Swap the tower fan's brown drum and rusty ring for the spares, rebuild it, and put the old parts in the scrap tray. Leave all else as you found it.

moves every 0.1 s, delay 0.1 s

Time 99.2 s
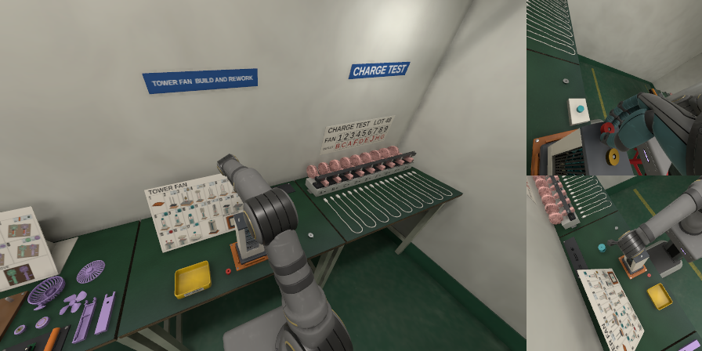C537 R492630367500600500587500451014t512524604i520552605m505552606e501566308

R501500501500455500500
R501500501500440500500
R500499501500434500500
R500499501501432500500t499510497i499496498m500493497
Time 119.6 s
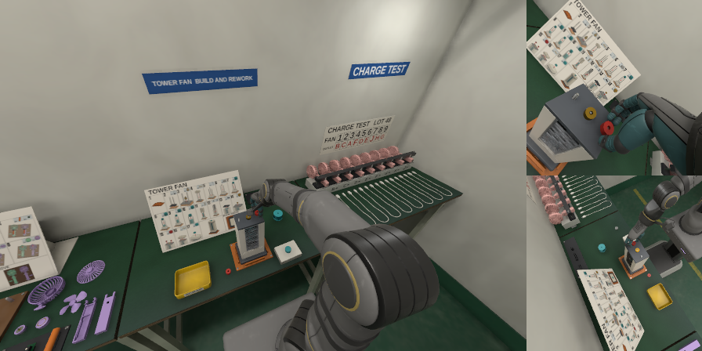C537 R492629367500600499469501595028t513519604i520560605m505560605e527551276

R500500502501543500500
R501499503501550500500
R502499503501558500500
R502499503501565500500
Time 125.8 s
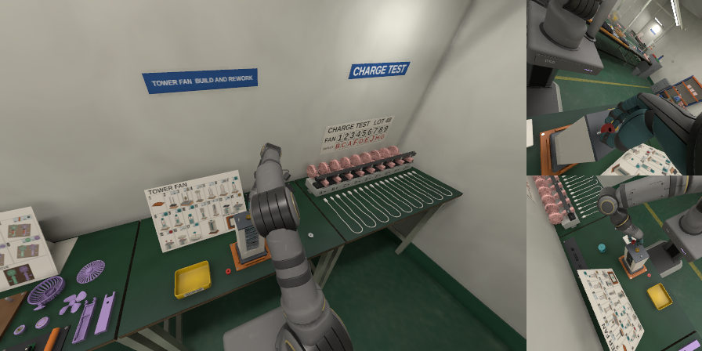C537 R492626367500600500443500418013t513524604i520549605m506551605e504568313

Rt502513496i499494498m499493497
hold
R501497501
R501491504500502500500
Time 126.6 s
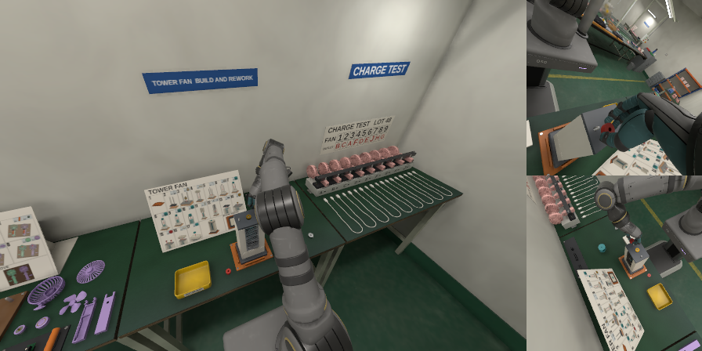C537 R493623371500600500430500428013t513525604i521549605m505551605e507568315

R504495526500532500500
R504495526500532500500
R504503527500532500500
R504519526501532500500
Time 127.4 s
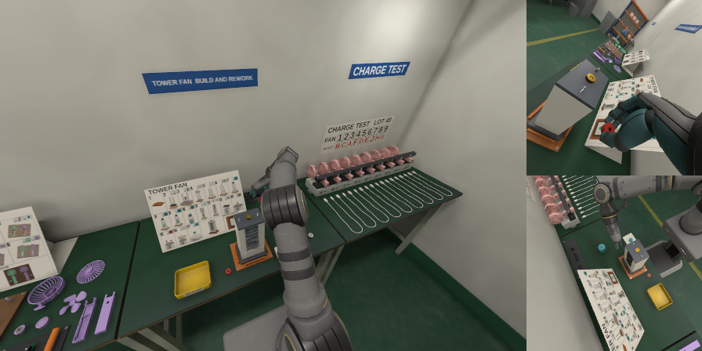C537 R495634387500600500401500489013t513525604i521549605m505551605e509570318

R502565515501518500500e492519515
R503566513501517500500
R503566512501515499500
R502566511501515499500
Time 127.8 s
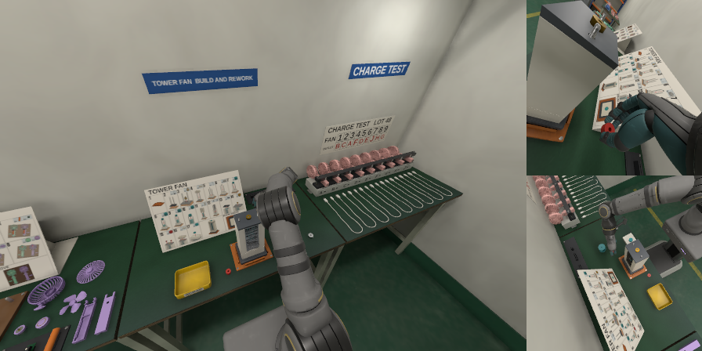C537 R495660393500600500401500514013t513525604i521549605m505551605e506579324

R502564511501514500500
R502561510501513500500e498531517
R501553508500511500500
R501541506500508500500
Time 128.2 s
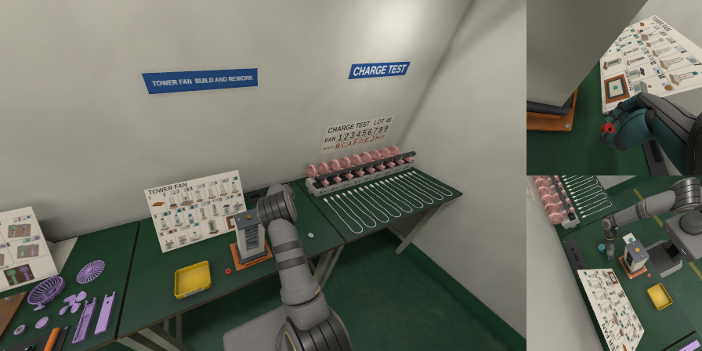C537 R496681397500600500405500530013t513525604i521549605m505551605e506589330

R500529503
R500520501
R500514500
R500508500
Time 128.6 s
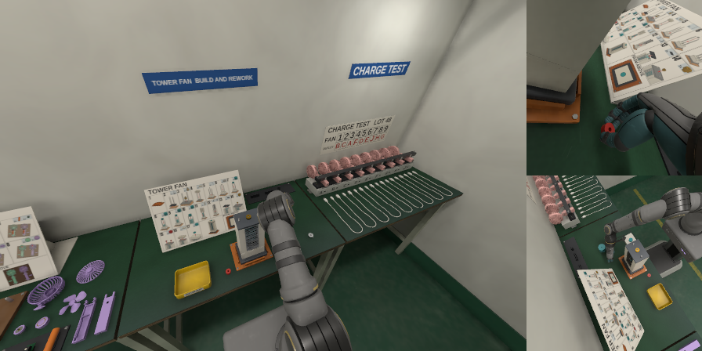C537 R496689398500600500406500533013t513525604i521549605m505551605e506594333

R500503500501500500500
hold
hold
hold
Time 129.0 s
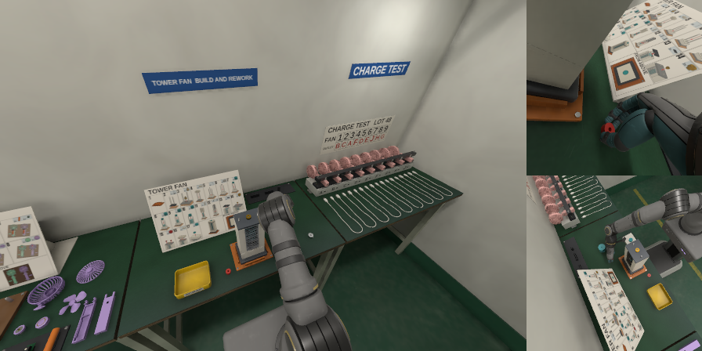C537 R496690398500600500406499533013t513525604i521549605m505551605e507594333

Rt501507498i499497499m500496498
Rt500501500i500499500m500499500
Rt500499500i500501500m500501500
Rt500499500i500502500m500502500
Rt500499500i500502500m500502500
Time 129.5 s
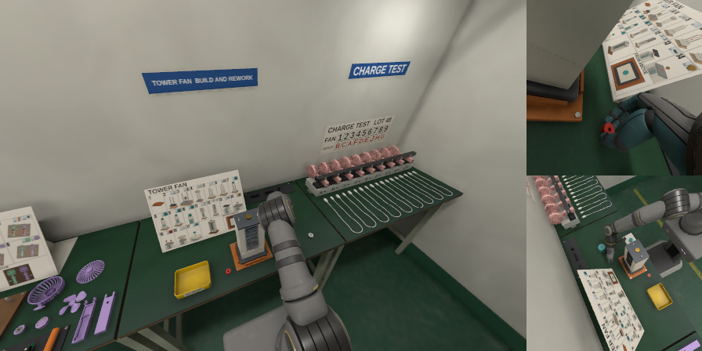C537 R496690398500600500406499533016t513523605i521550605m505552605e507594333

Rt500498500i500503500m500503500
Rt500494500i500509500m500507500
Rt500495500
Rt500498500
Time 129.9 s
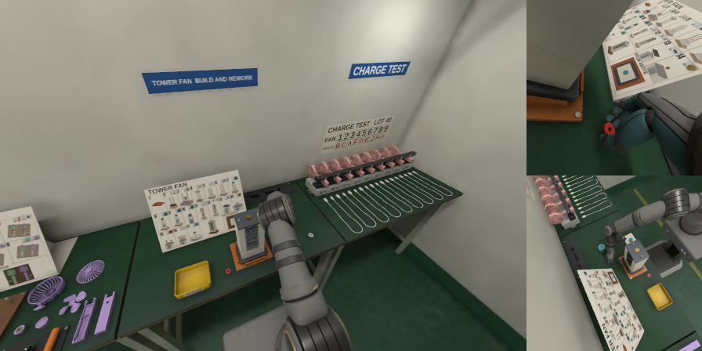C537 R496690398500600500406500533022t513520604i521554605m505556605e507594333

Ri499502500m500502500
hold
hold
R501487500t500498500i500502500m500502500
R500472500t500493500i500508500m500507500
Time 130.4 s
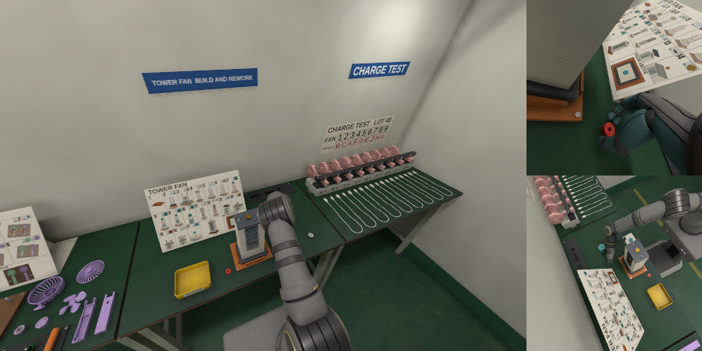C537 R496690398500600500406500533030t513518604i520560605m506561605e507594333

R500454499t500487500i500513500m500513500
R498444496500501500500t500483500i500516500m500516500e494466481
R496438490499503500500t500482500i500517500m500517500
R494438483499505500500t500483499i500514500m500517500
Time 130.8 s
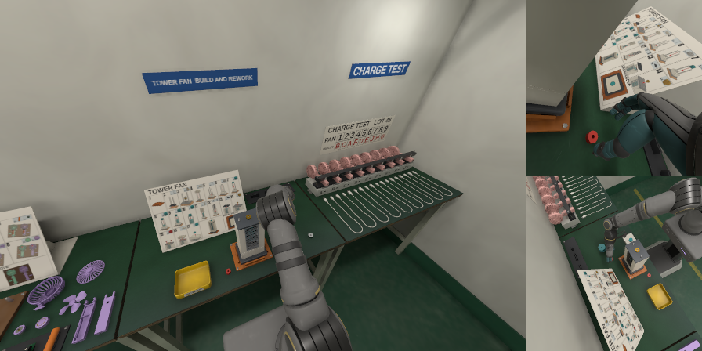C537 R496675397500600501406499534059t513504605i520576606m506575606e506586329

R493438479499507500500i500509499
R492439477500508500500i500505499
R492438477500509500500
R492439476499511500500
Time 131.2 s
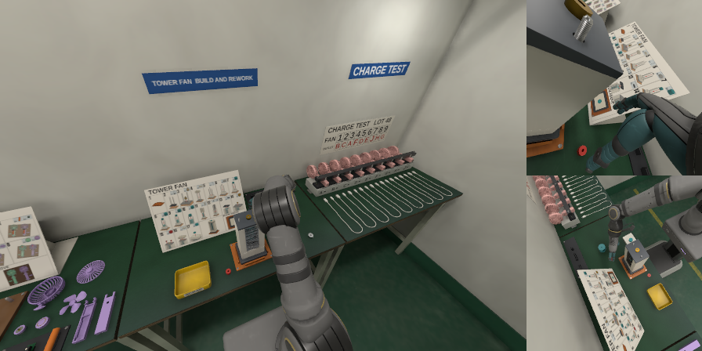C537 R493653390500600501409499542081t513490603i520588605m506589606e505571316

R491440476499513500500e509467449
R491443475499516500500e514470448
R490452475499518500500
R491462475499520500500
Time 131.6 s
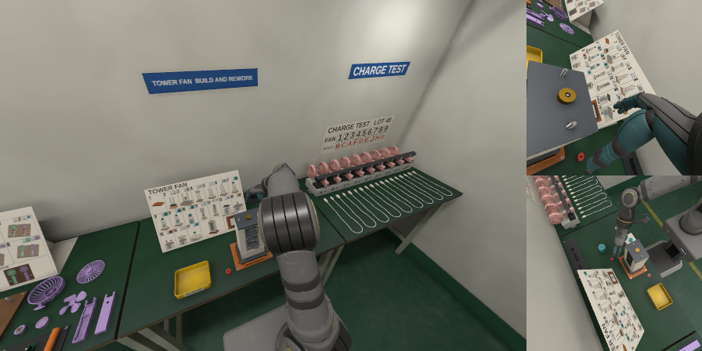C537 R490631380500600501419500559081t513490603i520589604m506590606e510556294

R491475474499521500500
R491485473499522500500
R491492477500522500500
R492496481500522500500
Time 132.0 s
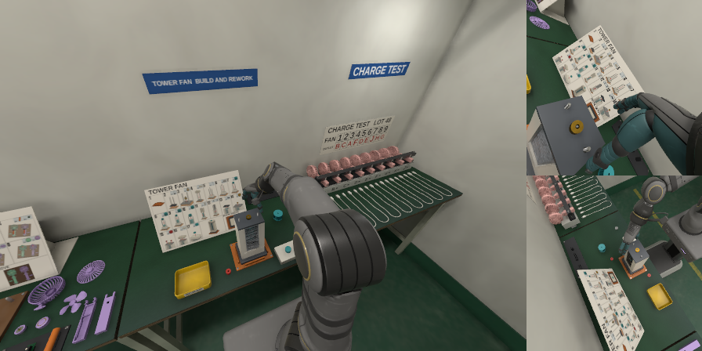C537 R487624372500600500434500576081t513490603i520589604m506590606e520552284

R493498485500522500500
R494499486500521500500
R495499488500518500500
R497500491500513500500
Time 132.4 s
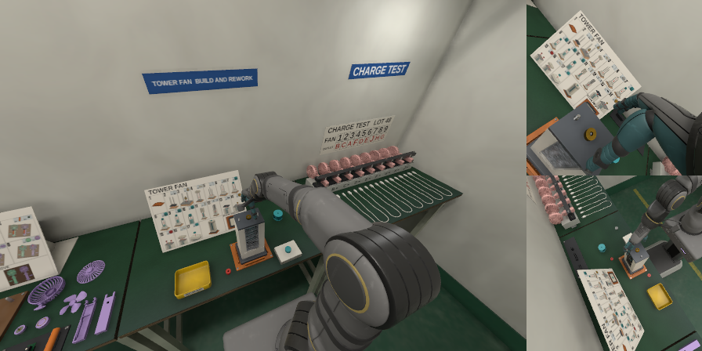C537 R484624366500600500456500590081t513490603i520589604m506590606e529551277

R498500495500508500500
R499500498500504500500
R500500499500502500500
hold
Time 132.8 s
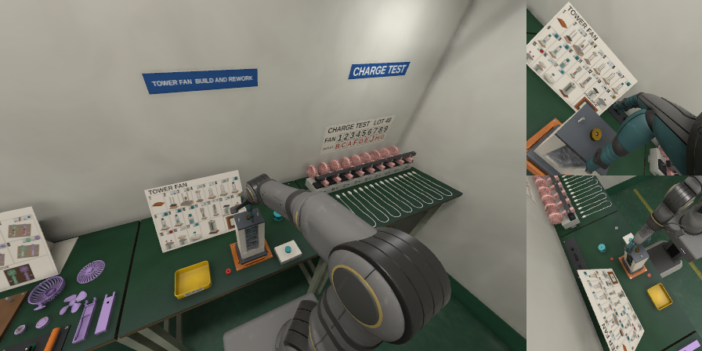C537 R483624364500600500465500594081t513490603i520589604m506590606e530551275

hold
R500500501
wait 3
R500509500500499500500
R500518500
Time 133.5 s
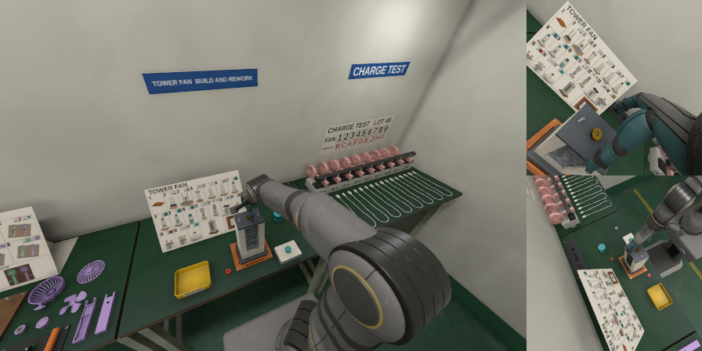C537 R483624364500600500465500594081t513490603i520589604m506590606e530551275

R499522501
R500520501
R500518501
R501516500
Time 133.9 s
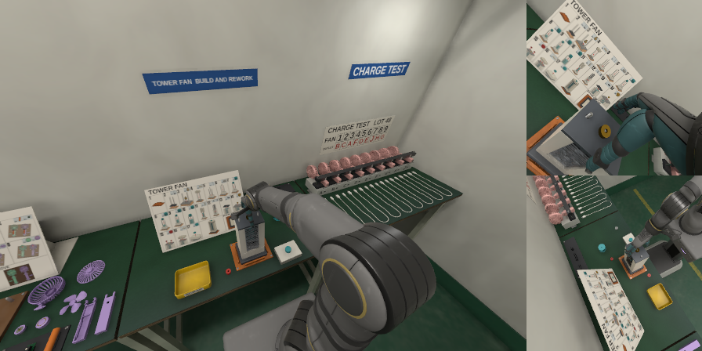C537 R483632364500600500464500593081t513490603i520589604m506590606e527551277

R500511501
hold
hold
hold
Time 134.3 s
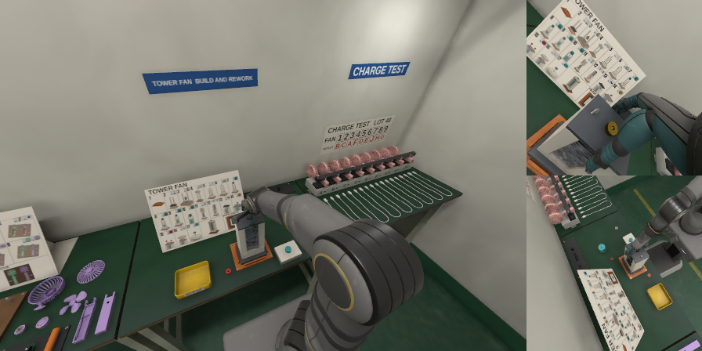C537 R483634364500600500464500593081t513490603i520589604m506590606e525551278

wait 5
Rt500509501i500495501m500495500
hold
Rt500508501i500494501
Ri500495500m500496500
R499500501t499500500i500496500m500496500
Ri500501500m500496500
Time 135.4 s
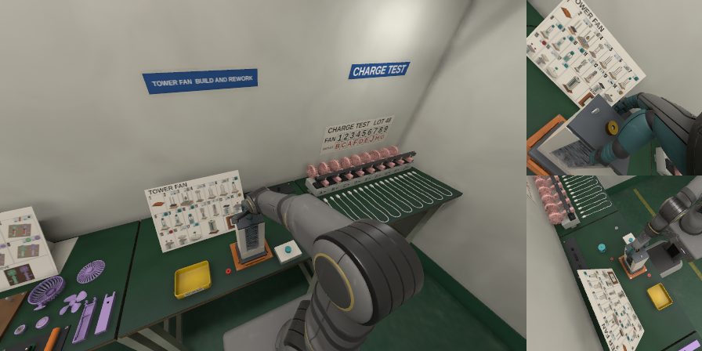C537 R483634364500600500464500593073t513497604i520581606m506583606e525551278

Rm500496500
R500499501500499500500t500501500m500496500
Rt501505501i500498500m500499500
R501500500t501514502i500494501m500496500
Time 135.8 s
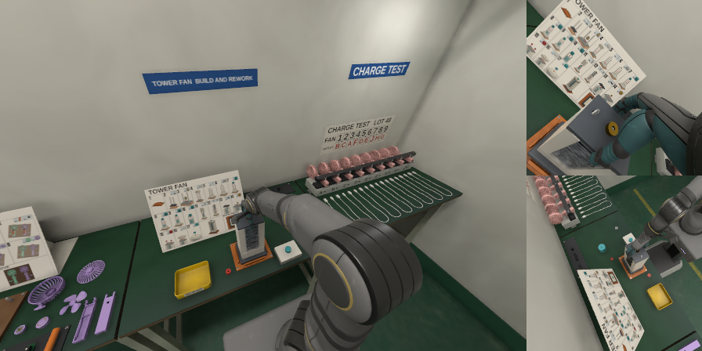C537 R483634364500600500464500593073t512496604i520583606m505580605e525551278

R501500500t501522501i499491501m500492500
Rt500523500i499490501m500490499
R500497501m500489499
R500492501
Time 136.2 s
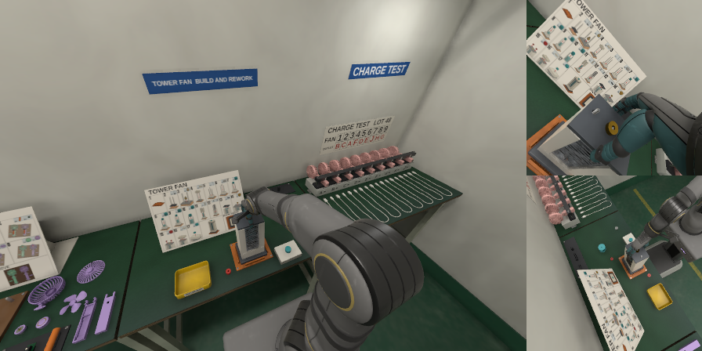C537 R483634364500600500463500593069t513499605i520580606m506580605e526551278

R500486501
R500481501
R500482501
hold
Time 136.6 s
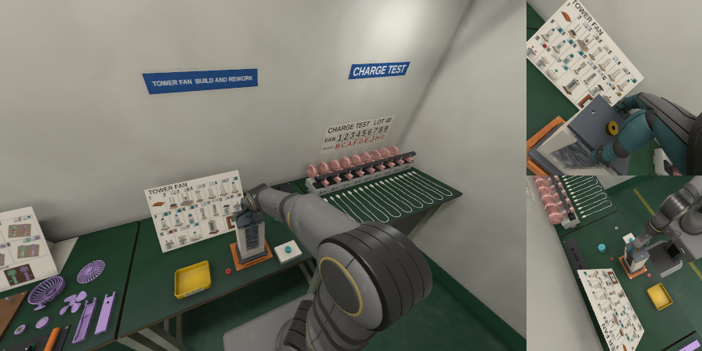C537 R483630364500600500464500593069t513499605i520580606m506580605e528551276

R501495501
hold
hold
hold
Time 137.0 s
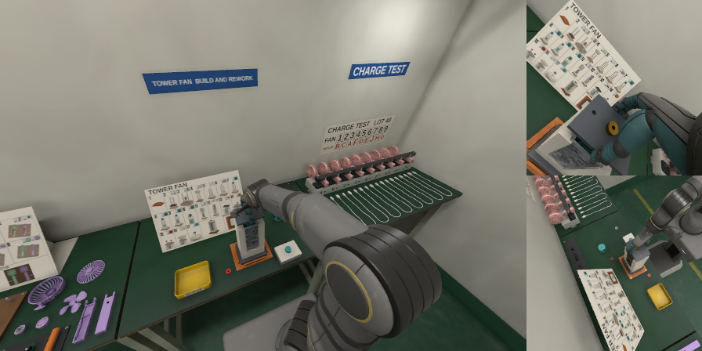C537 R483628364500600500464500593069t512499605i520580606m506580605e528551276

R502493510500499500500
R503488522499497500500
R506490540499494500500
R508498554500491500500
R510510563501489500500
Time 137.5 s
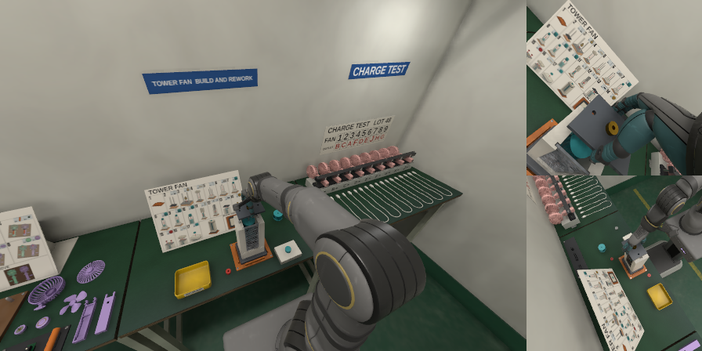C537 R484625373500600499460501591068t512499605i520580606m506580605e520552283

R510521565501488500500
R510530564501489501500
R510535562501489501500
R511537560501490501500
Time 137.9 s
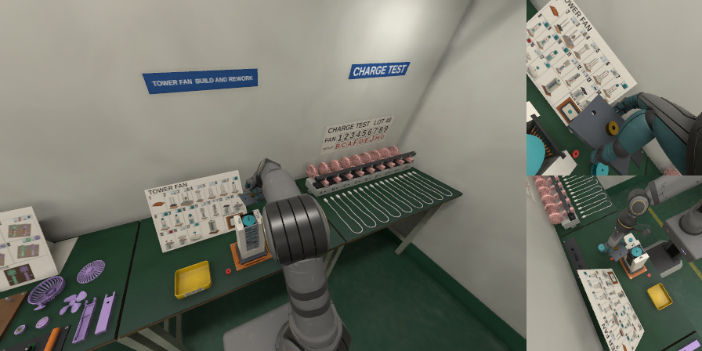C537 R488632394501600499447501585068t512499605i520580606m506580605e506560303

R511537559501490501500
R510539556501490501500
R509542552501490501500
R507551537
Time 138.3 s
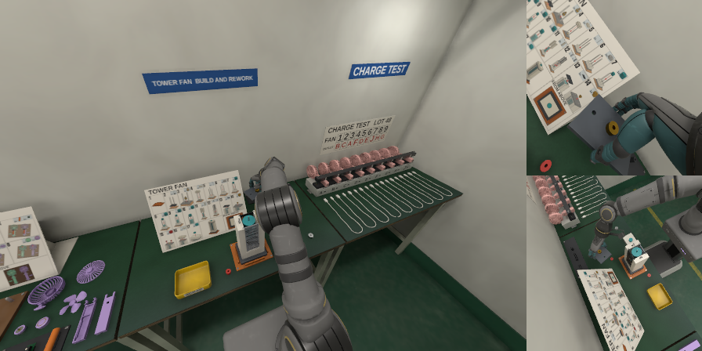C537 R491645415501600499437501578068t512499605i520580606m506580605e507578324

R505559522
R502566509e503536520
R501568503e501535517
R501568500
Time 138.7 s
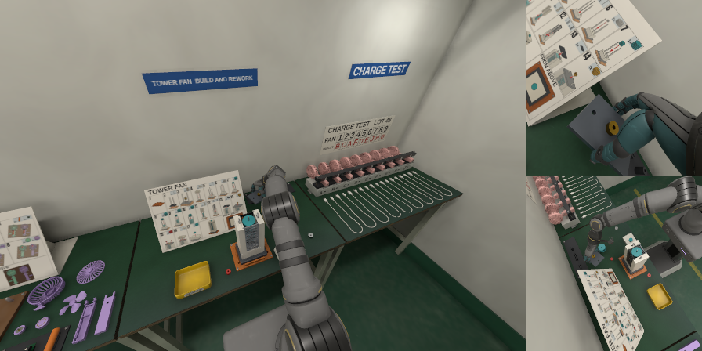C537 R492665422500600500434500575068t512499605i520580606m506580605e509592333

R500563499
R500549499
R501536499500500500500
R500524500
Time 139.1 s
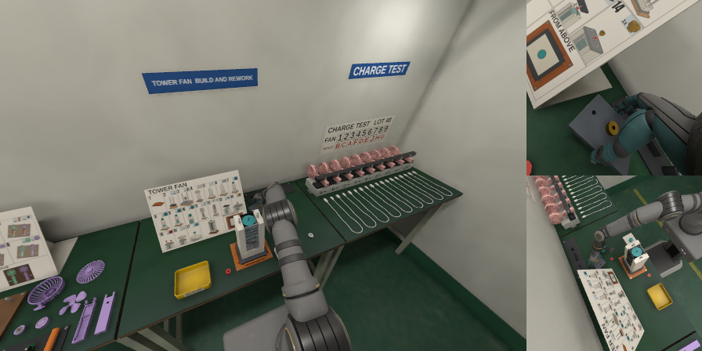C537 R492686422500600500434500575068t512499605i520580606m506580605e510602336

R501518500
R500511500
hold
hold
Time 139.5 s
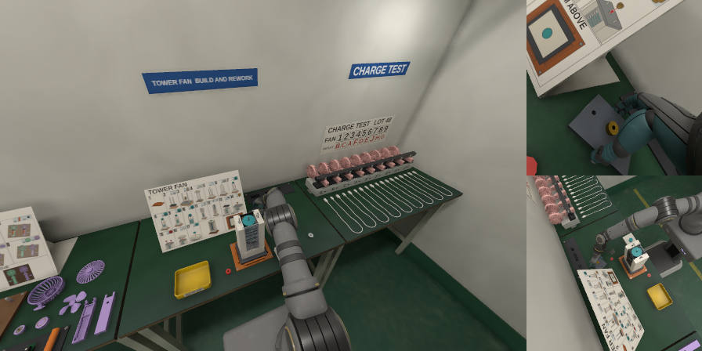C537 R492691423500600500434500575068t512499605i520580606m506580605e511605337

hold
Rt500511501i500495501m500495501
Rt500501500i500501500m500500501
Rt500499500m500501500
Rt500499500i500502500m500502500
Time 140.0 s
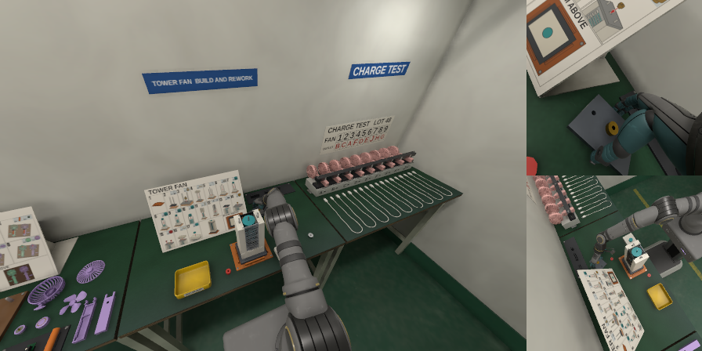C537 R492691423500600501434499575071t512497604i520581606m506580605e511605337

Rt500499500i500502500m500503500
Rt500499500i500503500m500504500
Rt500494499i500506499m500511500
Rt501493498i500507498m500513500
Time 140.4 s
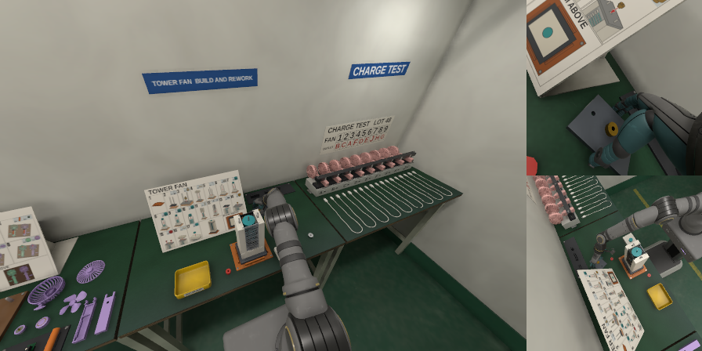C537 R492692423500600501434499575074t512495604i520584606m506581604e511605337

Rt501495499m500512500
Ri500502500m500508500
hold
Rt500501500m500502500
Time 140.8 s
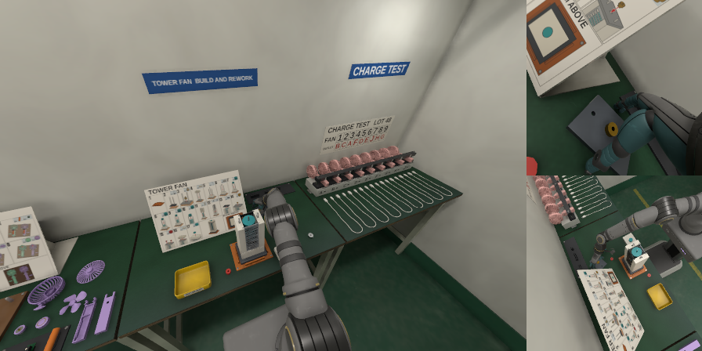C537 R492692423500600501434499575081t513489603i520590604m506594605e511605337

Rm500499500
hold
Rm500497500
Rm500496501
Rm500495501
R501501499
Rm500494501
Rm500493502
Rm500493502
Rm500493502
Rm500492501
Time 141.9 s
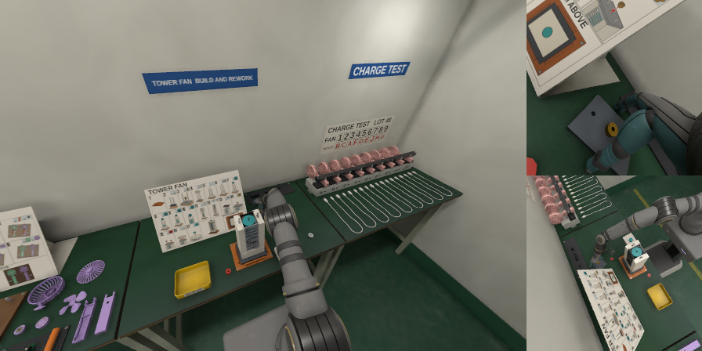C537 R492692423500600501434499575081t513490603i520589604m505591605e511605337

Rm500492501
hold
hold
hold
Rm499494502
hold
hold
hold
hold
Rm500495501
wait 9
Rm500496500
hold
hold
hold
hold
hold
hold
hold
hold
Rm500495501
hold
hold
hold
hold
Rm499496501
Rm499496502
hold
hold
hold
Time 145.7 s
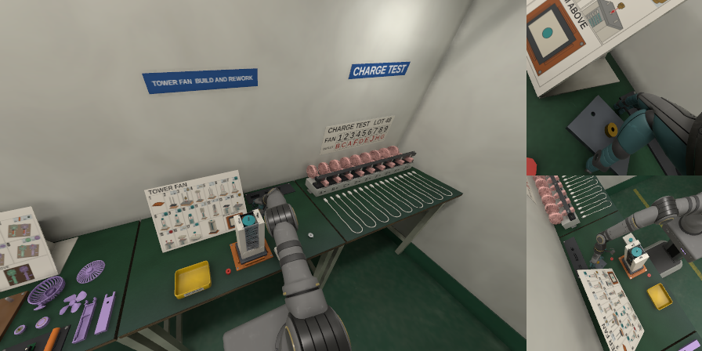C537 R492691423499600501434499575081t513490603i520589604m505590606e511605337

R501490499m500496501
R501476499
R500457498m500499500
R499445494m500503499
R498440486500502500500e490452480
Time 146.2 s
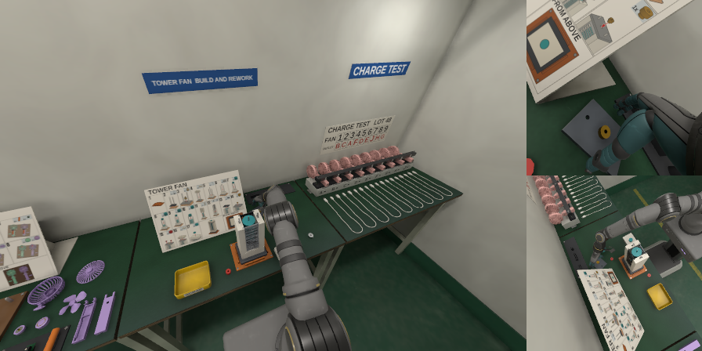C537 R492682422500600500434500575081t513490603i520589604m505586606e510596335

R497440478499504500500
R496441472499505500500
R496442470499506500500
R496444468500506500500
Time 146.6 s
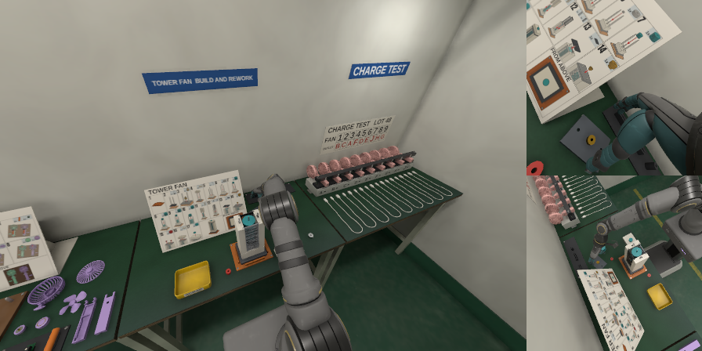C537 R491664416500600500437500577081t513490603i520589604m505589606e507583327

R495445466499506500500
R495446463499506500500
R495447462499506500500
R494450459499507500500
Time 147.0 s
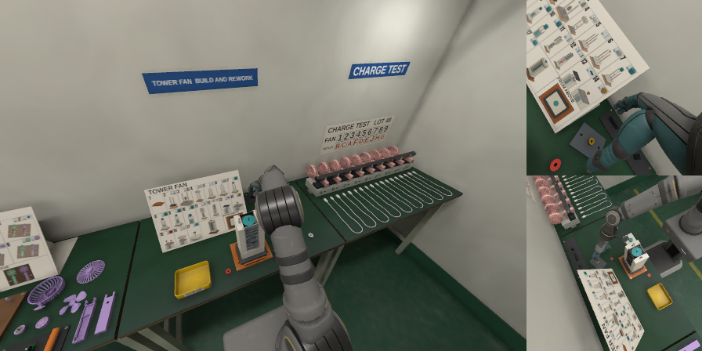C537 R489643403500600501443499582081t513490603i520589604m505589606e507564309

R493454455499507500500
R492462449499508500500
R493471445499509499500
R492485442499510499500
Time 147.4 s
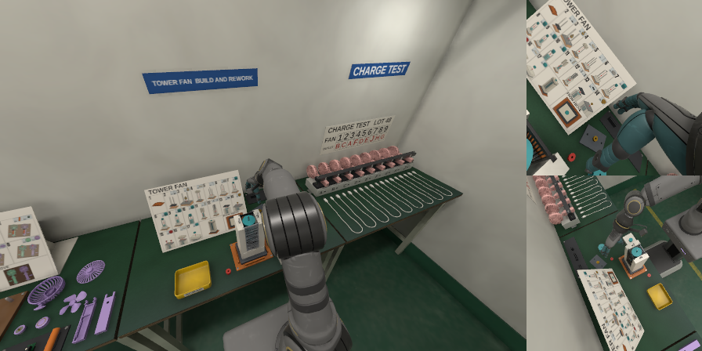C537 R486627387500600501451499587081t513490603i520589604m505589606e513554290

R492497442499510500500
R492505452499509500500
R494506465500506500500
R496504480500504500500
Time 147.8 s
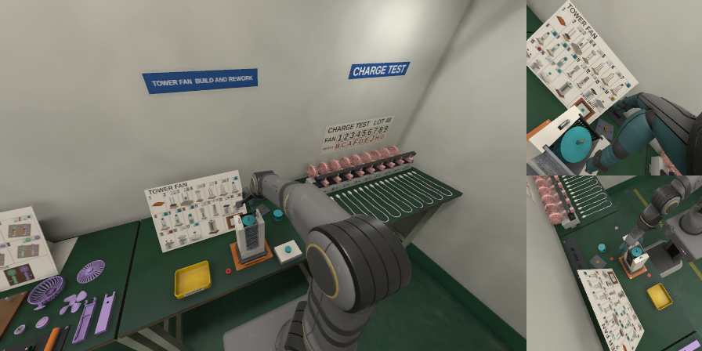C537 R484626368500600500461500592081t513490603i520589604m505589606e527551278

R498502490
R499501496
hold
hold
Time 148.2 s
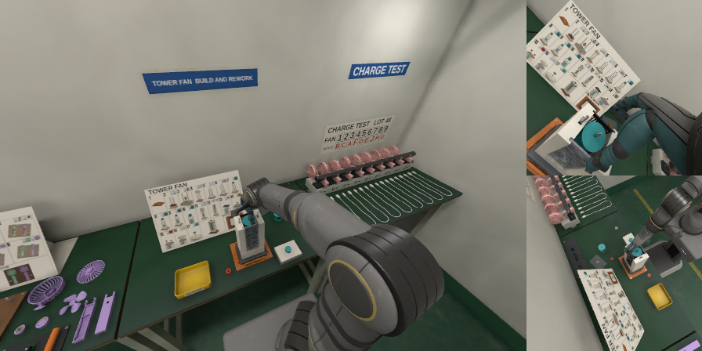C537 R483627364500600500464500593081t513490603i520589604m505589606e529551276

hold
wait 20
R501511500
R501520500
R501526500
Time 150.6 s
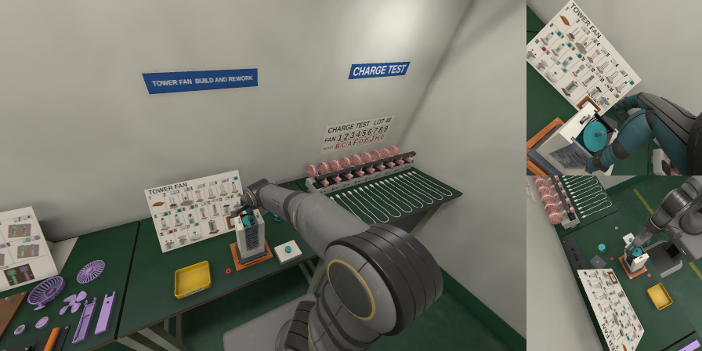C537 R483629364500600500463500593081t513490603i520589604m505589606e529551277

R501524501
R501521500
R501517500
R500511501
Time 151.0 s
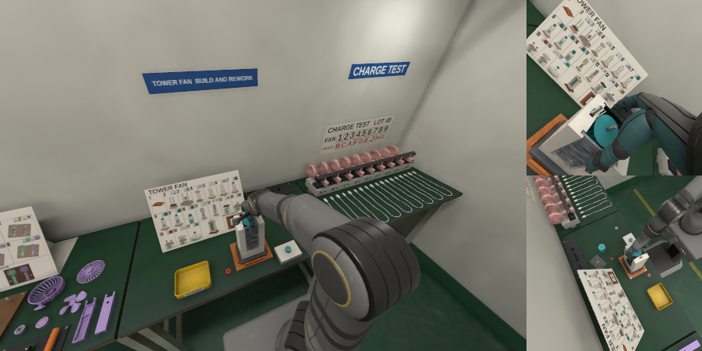C537 R483638364500600500463500593081t513490603i520589604m505589606e524551279

R500506501
hold
hold
hold
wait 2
